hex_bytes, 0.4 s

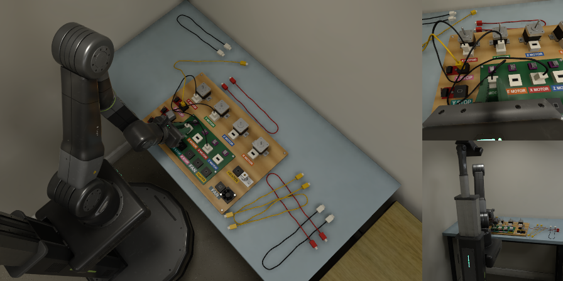R -180 1193 524, 50 74 44, 66 0 -75, 16. Base. Camera 1237, -7 93 37, 100 7 0

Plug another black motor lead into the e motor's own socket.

8098037EE800800800BA7800800800
